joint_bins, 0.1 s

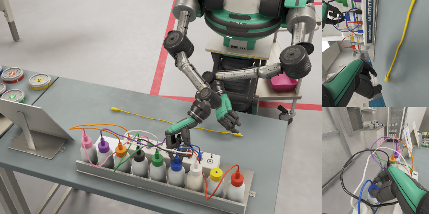R joints 70 0 -64 45 5 -78 134, 727 -72 159, 63 16 -76, 25 -97 0, 2, tips 16 34 124, 19 58 126, 7 45 62, -10 43 56, -22 42 51. L joints 77 9 -113 98 32 -115 75, 407 77 48, 2 77 -64, -100 2 -1, 15, tips 15 -26 124, 15 -68 126, 6 -44 74, -10 -41 66, -21 -39 60. Torso joints 334. Base. Camera 1526 182 1072, -72 -27 -64, -33 94 -3

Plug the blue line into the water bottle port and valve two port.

127 130 128 133 128 126 128 10 128 127 128 128 129 127 128 128 128 128 128 128 128 128 128 128 128 128 128 128 128 128 39 128 128 128 128 128 128 128 128 128 128 128 128 128 128 128 128 128 128 128
